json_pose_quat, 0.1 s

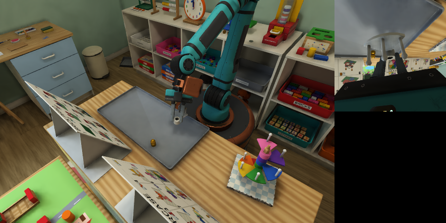R 446 -270 93, 61 -16 -78, 24 97 -1, 26. Camera 1014 -282 688, -72 -3 -69, 1 100 -6
{"arm": {"position": [0.446, -0.270, 0.093], "rotation": [0.329, 0.110, 0.937, -0.044], "gripper": 0.026}}

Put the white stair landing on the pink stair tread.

{"arm": {"position": [0.497, -0.211, 0.133], "rotation": [0.333, 0.013, 0.943, -0.006], "gripper": 0.000}}
